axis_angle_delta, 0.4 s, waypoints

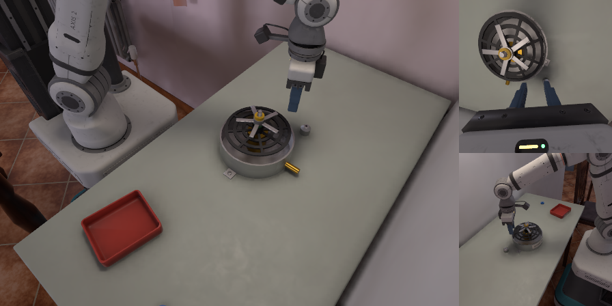R 486 286 135, 1 0 -100, -48 88 -1, 35. Camera 719 -205 604, -40 47 -79, 75 66 1

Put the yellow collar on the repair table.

position: -3.2 -6.9 2.6; rotation: -0.05 0.99 0.10 0.5
